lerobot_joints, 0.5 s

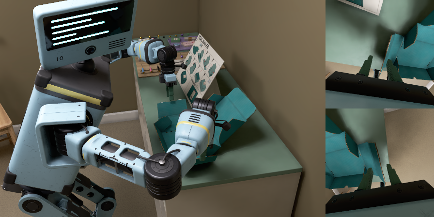R joints 114 47 -82 107 93 -90 57, 496 -200 128, -1 12 -99, 5 -99 -12, 40. L joints 111 56 -78 114 92 -91 61, 468 245 129, 1 -12 -99, 6 -99 12, 40. Torso joints 387. Base. Camera 232 -1115 918, 12 84 -53, 98 -17 -5
{"right_j1.pos": 114.1, "right_j2.pos": 46.7, "right_j3.pos": -81.7, "right_j4.pos": 106.6, "right_j5.pos": 92.5, "right_j6.pos": -89.9, "right_j7.pos": 56.7, "right_grip.pos": 36, "left_j1.pos": 110.7, "left_j2.pos": 56.0, "left_j3.pos": -77.5, "left_j4.pos": 114.0, "left_j5.pos": 91.9, "left_j6.pos": -91.0, "left_j7.pos": 61.4, "left_grip.pos": 37, "t1.pos": 387.5, "forward.pos": 0.0, "left.pos": 0.0, "turn_left.pos": 0.0}

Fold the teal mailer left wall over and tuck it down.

{"right_j1.pos": 114.1, "right_j2.pos": 48.2, "right_j3.pos": -78.2, "right_j4.pos": 105.0, "right_j5.pos": 98.1, "right_j6.pos": -89.2, "right_j7.pos": 69.2, "right_grip.pos": 54, "left_j1.pos": 110.0, "left_j2.pos": 62.5, "left_j3.pos": -78.6, "left_j4.pos": 123.1, "left_j5.pos": 82.3, "left_j6.pos": -92.0, "left_j7.pos": 63.2, "left_grip.pos": 27, "t1.pos": 387.5, "forward.pos": 0.0, "left.pos": -0.1, "turn_left.pos": 0.0}
